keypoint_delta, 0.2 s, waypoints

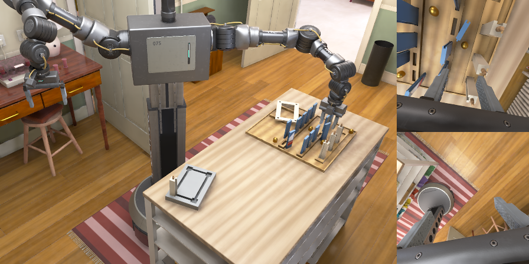R -547 746 1138, 0 100 0, -98 0 -21, 110. L 653 984 1379, -1 100 0, 77 1 -64, 51. Base. Camera 1141, 2 61 79, 100 -3 0

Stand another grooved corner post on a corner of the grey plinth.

R500500500 L552501525504499501502501498 B500500500
